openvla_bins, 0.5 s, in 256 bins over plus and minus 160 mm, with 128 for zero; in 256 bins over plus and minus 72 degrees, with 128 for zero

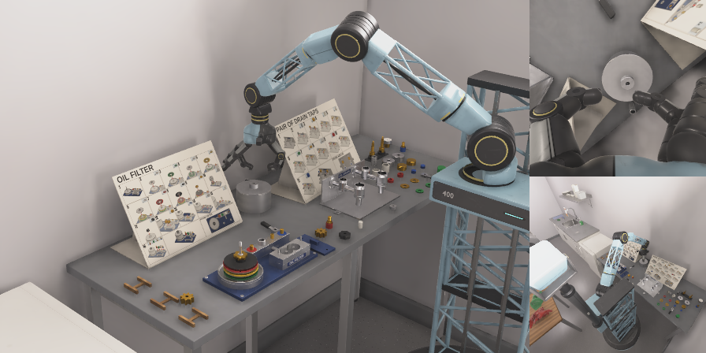R -16 -27 2629, 0 92 40, -100 -3 8, 48, tips 0 -37 158, 30 125 157, 0 34 160, -30 125 157. Base. Camera 1209, 1 -91 -41

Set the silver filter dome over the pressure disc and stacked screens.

114 141 142 128 128 128 79 128 128 128 128 128 128 128 128 128 128 128 128 128 128 128
